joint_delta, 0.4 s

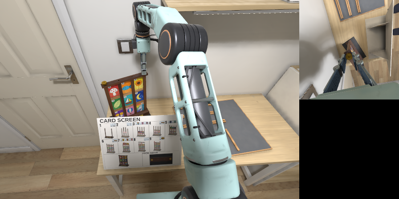R joints -6 50 12 49 -9 82 -79, 665 127 376, 0 1 -100, -100 -7 0, 23. Torso joints 443. Base. Camera 0 131 831, 69 -4 -72, -5 -100 0

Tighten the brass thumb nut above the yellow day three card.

R457497405498567499993477 B500500500
